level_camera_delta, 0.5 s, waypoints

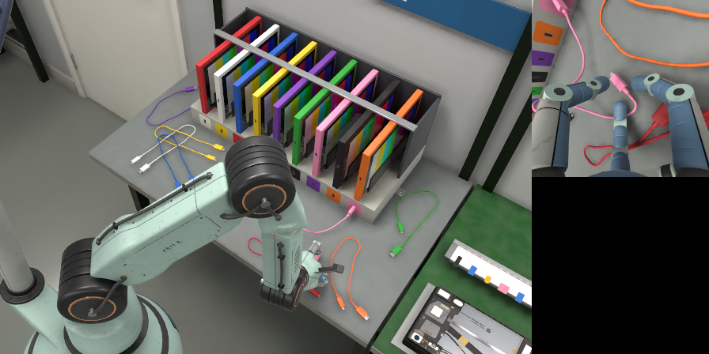R 111 1185 658, 33 69 64, -31 72 -62, 30, tips 0 -23 147, 20 11 146, -20 11 146. Base. Camera 1205, -1 79 62, 100 1 0

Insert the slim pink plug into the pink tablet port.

R500492500500500500504t500499500i501501500m499501501
